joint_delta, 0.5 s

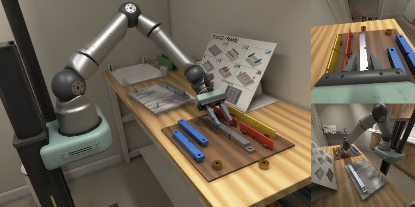R joints -29 56 -47 110 142 -28 123, 514 -244 56, -1 -81 -58, -100 2 0, 42. Torso joints 544. Camera 32 -884 513, 31 85 -42, 91 -39 -12

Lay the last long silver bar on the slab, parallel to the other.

R517535504490498526516500
